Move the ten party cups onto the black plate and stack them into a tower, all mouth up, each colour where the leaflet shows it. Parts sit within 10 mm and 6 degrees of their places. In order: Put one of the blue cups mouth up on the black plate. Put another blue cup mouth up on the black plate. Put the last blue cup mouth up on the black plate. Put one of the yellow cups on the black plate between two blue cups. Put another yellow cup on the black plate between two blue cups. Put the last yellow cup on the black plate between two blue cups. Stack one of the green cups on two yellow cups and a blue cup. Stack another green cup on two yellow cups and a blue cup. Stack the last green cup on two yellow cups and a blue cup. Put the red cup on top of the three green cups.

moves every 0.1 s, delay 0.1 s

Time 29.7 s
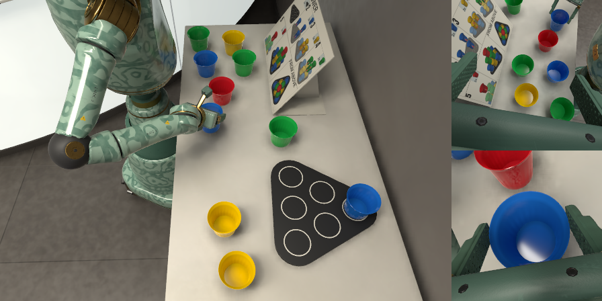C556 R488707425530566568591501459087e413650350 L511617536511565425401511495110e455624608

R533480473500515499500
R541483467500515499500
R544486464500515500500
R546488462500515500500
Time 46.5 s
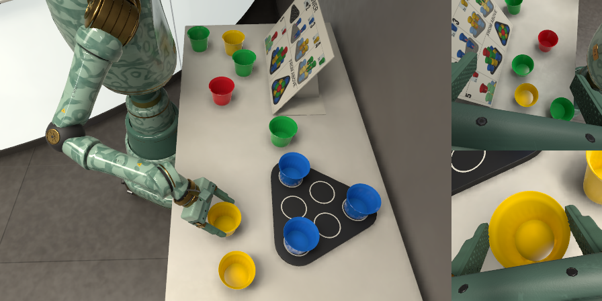C556 R502710331571569482476500403086e397667372 L511617536512565425401512495110e455624608

R503494502500496500500
R507488505500491500500
R516482509500487500500
R525479515500484499500
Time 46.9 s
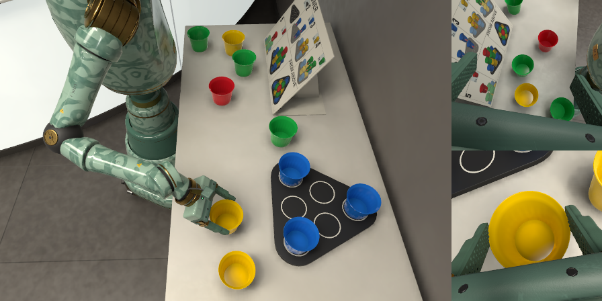C556 R503706333572569488484500401086e397665369 L511617536512565425401512495110e455624608

R536478521500481500500
R543480524500480500500
R547486523501480500500
R547494520501480500500
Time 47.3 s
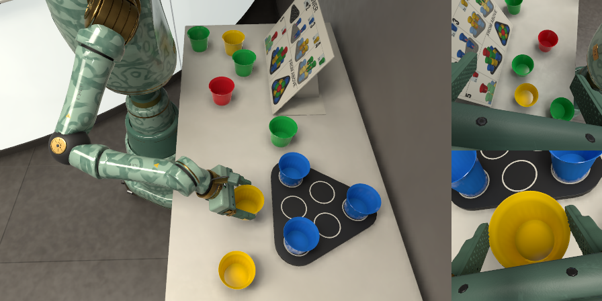C556 R519698341572569507510500401086e407658358 L511617536512565425401512495110e455624608

R546498514500480500500e552492482
R545499508500480500500
R543499504500481499500
R539501502500481499500
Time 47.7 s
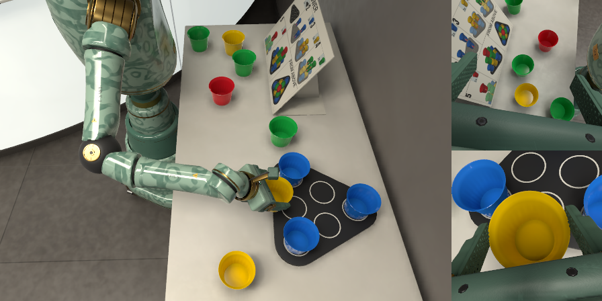C556 R539697346567569528538500408086e428654349 L511617536512565425401512495110e455624608

R532503501500482500500
R524505501500484500500
R515507501500488500500
R508507501500491499500
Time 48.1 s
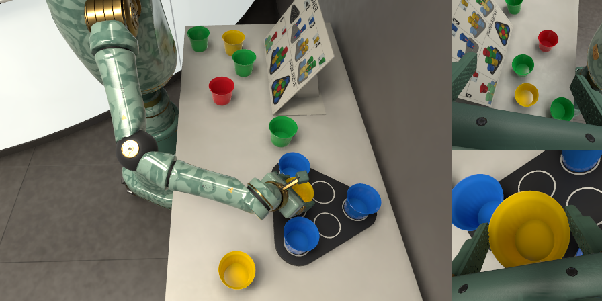C556 R551699347558568544560500420086e450651349 L511617536512565425401512495110e455623608

R503504501
hold
hold
hold
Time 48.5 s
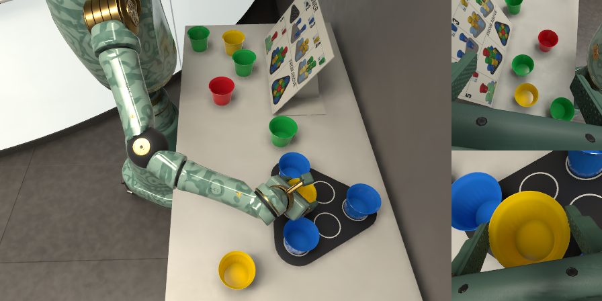C556 R552700347556568547564500423086e456651351 L511617536512565425401512495110e455624608

R499507499
R499514497
R499514498
R500509499
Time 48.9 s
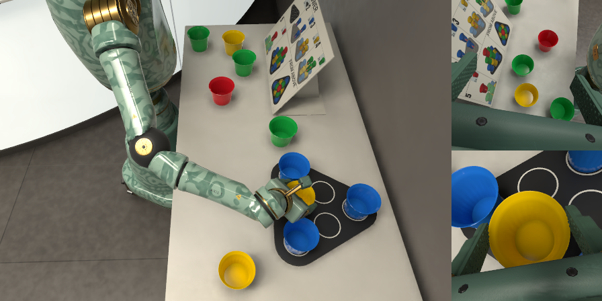C556 R552704346556568547564500423086e457652352 L511617536512565425401511495110e455624608

R500505500
R500502500500500500514
R499501500500500500510
hold
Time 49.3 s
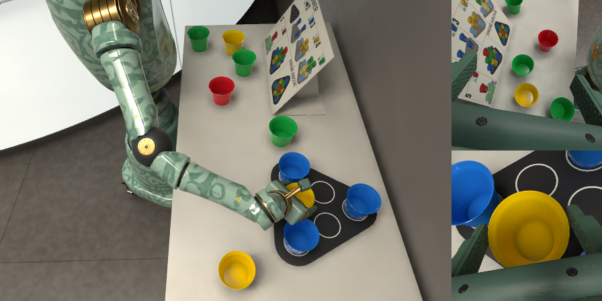C556 R552706346556568547564500423100e458653353 L511617536512565425401512495110e455624608

hold
hold
hold
R500488500
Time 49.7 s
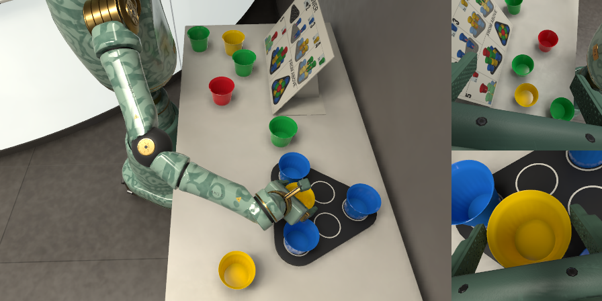C556 R552706346556568547564500423096e457653353 L511617536512565425401512495110e455624608

R500476502500499500500
R498474516500497500500
R495478532500494500514e487497494
R494482545500494500500
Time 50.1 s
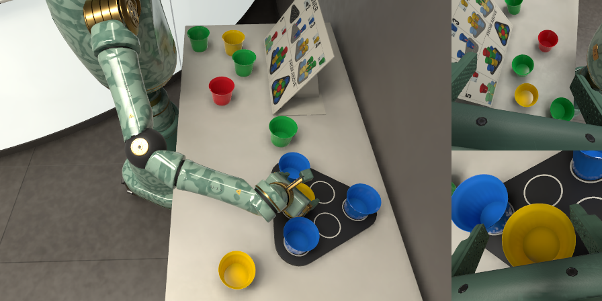C556 R551698351555568548566500425096e455650350 L511617536511565425401512495110e455624608

R493484552501496500500
R493486556501497500500
R492487557501497500500
R492487557501497500500e495506502
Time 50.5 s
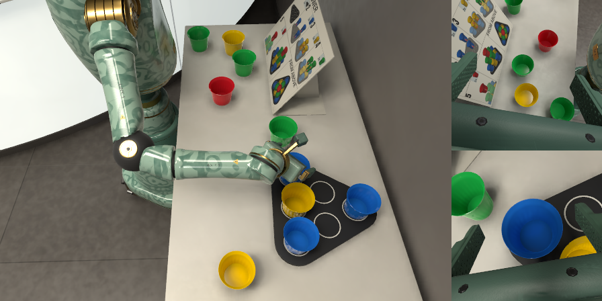C556 R549692372552568551570500429110e448651349 L511617536511565425401511495110e455623608

R492488557501497500500
R492489557501496499500
R492490557501496499500
R491492557501495500500
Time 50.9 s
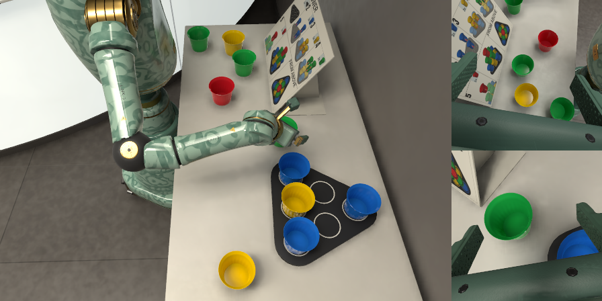C556 R546687396550568554574500432110e447653349 L511617536511565425401511495110e455624608

R490493557501494500500e513513511
R488494557501492500500e514515514
R487496557501491499500
R486498557501490499500
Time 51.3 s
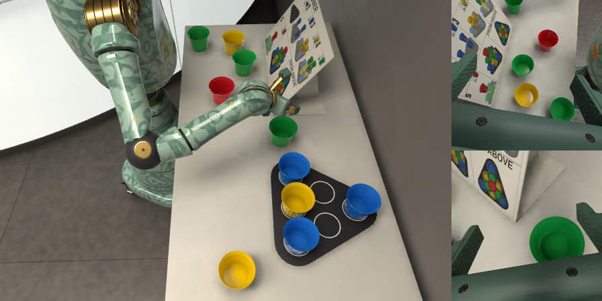C556 R542685420545567559579500439110e452658354 L511617536511565425401511495110e455624608

R484501557501489500500
R482502556501488500500
R481504556501488500500
R480505555501489500500
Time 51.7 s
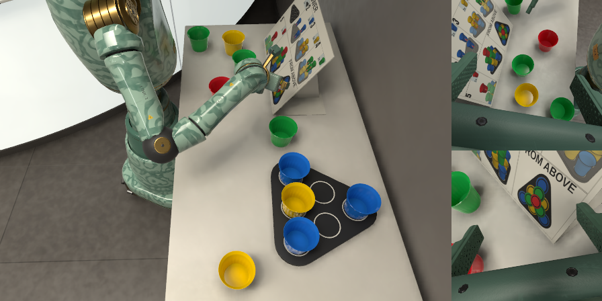C556 R535686444535567566588500453110e460663361 L511617536511565425401511495110e455623608

R480505555501489500500e515518529
R479505554501490499500e514518531
R479506554501490500500e514516532
R479506554501491500500e514514533
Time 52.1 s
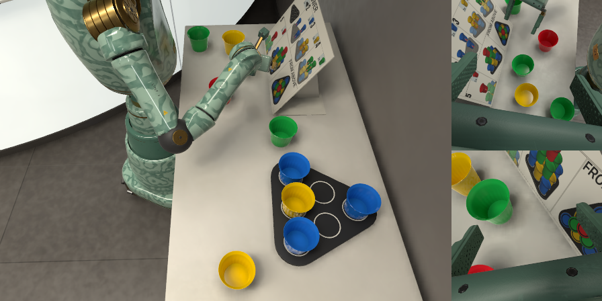C556 R527688467525566571594500466110e467670373 L511617536511565425401511495110e455623608

R479506553500492500500e513513536
R478506553500492500500
R479506553501492500500
R479508553501492500500
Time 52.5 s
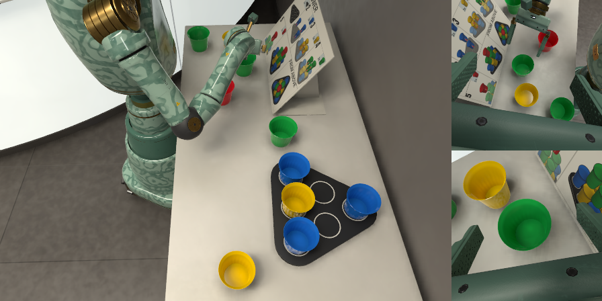C556 R519691489516566574598501478110e473676388 L511617536512565425401512495110e455624608

R479508553500491500500
R481509549500491500500
R484510543501492499500
R488511532501493499500e499504527
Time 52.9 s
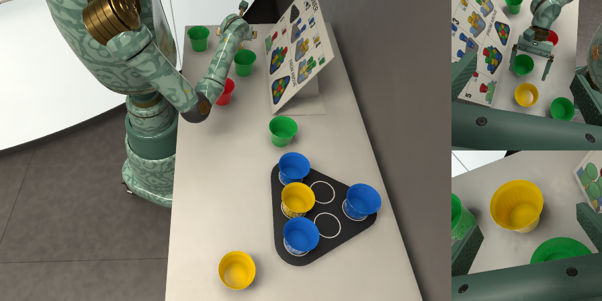C556 R511695511506566575600501491110e477678405 L511617536512565425401511495110e455623608

R492509521501494500500
R496505510
R499501503500499500500
hold
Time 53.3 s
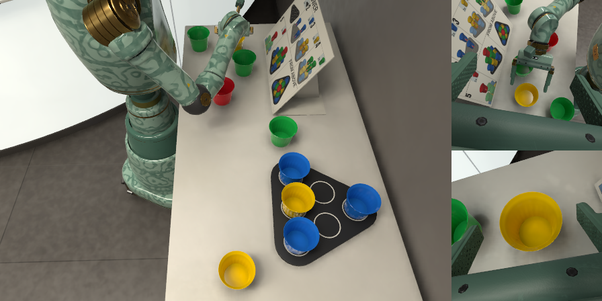C556 R508698519502565576600500498110e477679413 L511617536511565425401511495110e455624608

R500500499
hold
hold
R500506513500500500486
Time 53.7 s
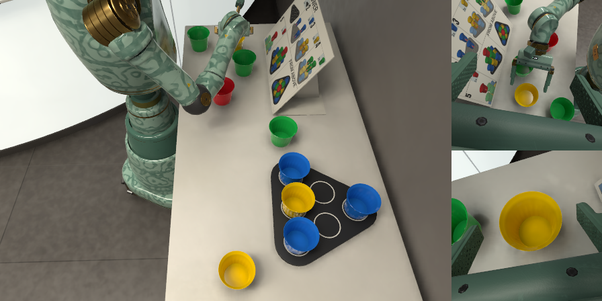C556 R508699519502565576600500498110e477679413 L511617536512565425401512495110e455624608

R499512525
R499514521
R499514508
R499514500
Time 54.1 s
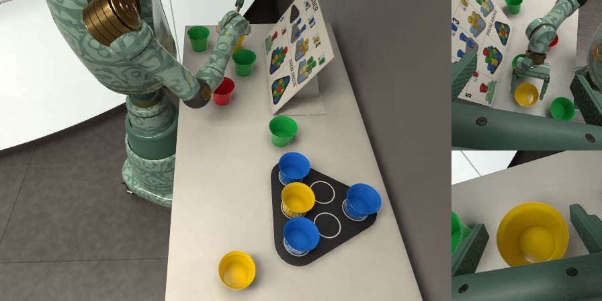C556 R508703526501565576600500498096e477679419 L511617536512565425401511495110e455624608

R500513499
R500511500
R500508500
R499505500
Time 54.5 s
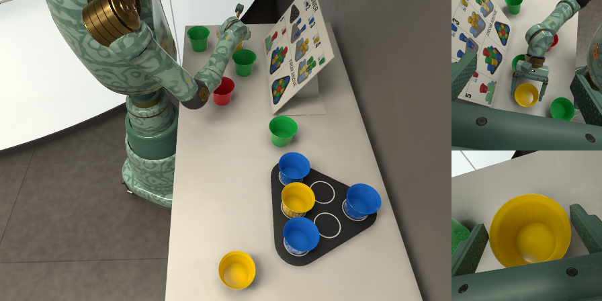C556 R508709526501565576600500498096e475681420 L511617536512565425401511495110e455624608

hold
hold
R500499500500500500485
hold
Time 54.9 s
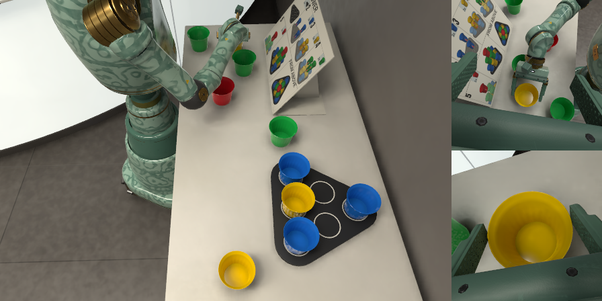C556 R508709526502565576600500498096e474681420 L511617536512565425401512495110e455624608

hold
hold
hold
hold
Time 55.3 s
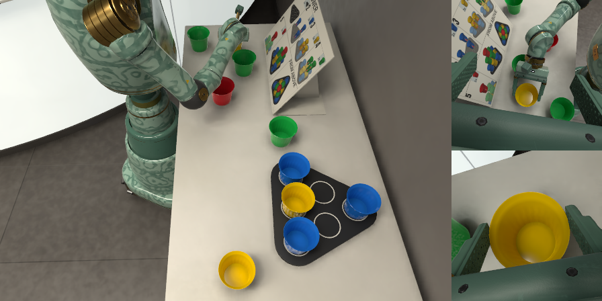C556 R508709526501565576600500498086e475681420 L511617536512565425401511495110e455624608

R500487499500501500500
R501473497500503500500
R502462492500504500500e508495494
R503456486500503500500e511493490
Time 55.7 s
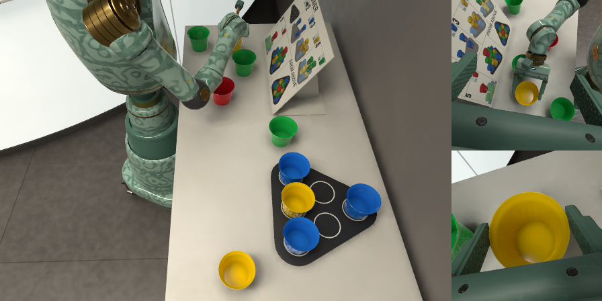C556 R508702525504565576600500495086e476680419 L511617536512565425401511495110e455624608

R505455476
R507460466500499500500
R509469456500497500500
R510478450500496500500
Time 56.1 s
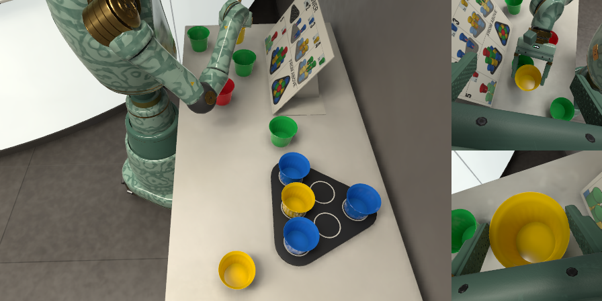C556 R511685514505565576600500494086e481676411 L511617536512565425401511495110e455624608

R512486447e500490457
R514491446e494491457
R515496446e491491458
R517499446500501501500e488490459
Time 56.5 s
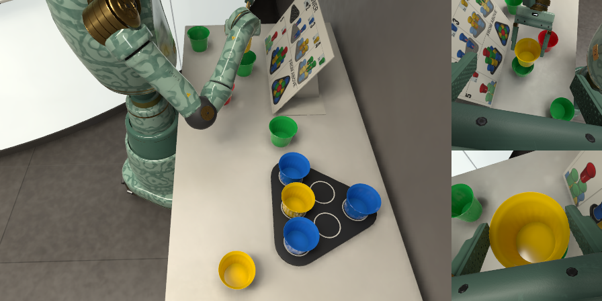C556 R516679492503565576600499496086e482672394 L511617536512565425401512495110e455624608

R519500446500504501500e485490461
R520500446500506500500e483489463
R521500446500509500500e481490465
R522500446500511500500e480490468
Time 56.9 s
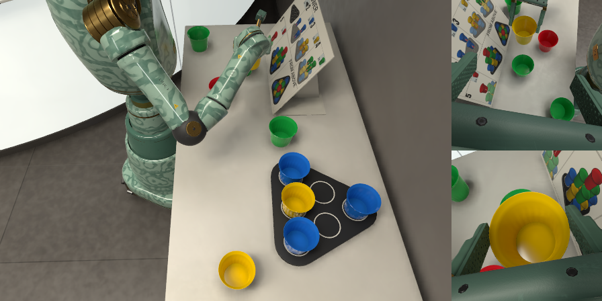C556 R523679470508565576599500490087e476668377 L511617536512565425401512495110e455624608

R523501447499513500500e479490472
R525501448499514500500
R525500448500516500500
R526500447500517500500
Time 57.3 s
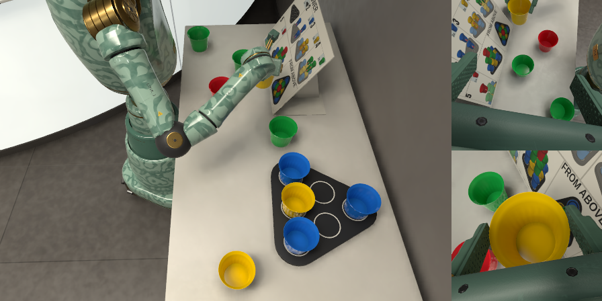C556 R533679447522565573596500471087e467663365 L511617536512565425401512495110e455624608

R526499447499518500500
R527499447499519500500
R527499448500519500500e486495490
R527499447500519500500e489497493
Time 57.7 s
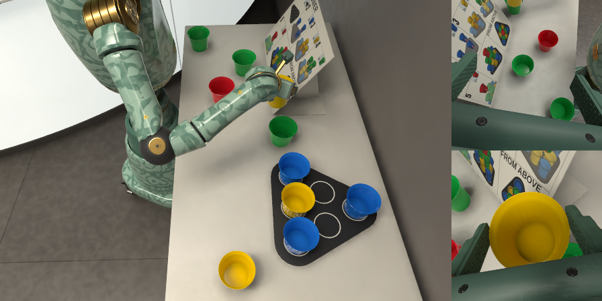C556 R544679425540565565585500447087e460659357 L511617536512565425401512495110e455624608

R527498447499520500500
R528497447499520499500
R527497446499520499500
R527497446499519500500
